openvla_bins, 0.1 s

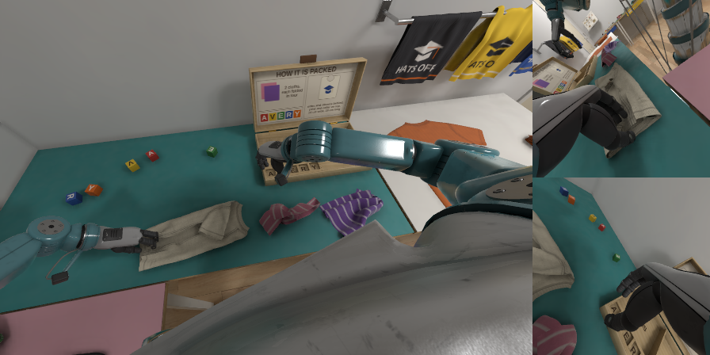R 13 -18 593, -1 56 83, -65 -63 42, 47, tips 15 16 124, 21 78 125, 4 77 125. L -371 214 614, 8 55 83, -94 33 -13, 28, tips 16 -26 124, 21 -68 125, 4 -68 125. Base. Head -26 56. Camera 1424, 0 -56 -83

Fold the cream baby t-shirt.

128 128 128 128 128 128 124 128 128 128 128 128 128 128 128 128 128 128 128 128 128 128 74 128 128 128 128 128 128 128 128 128 128 128 128 128 128
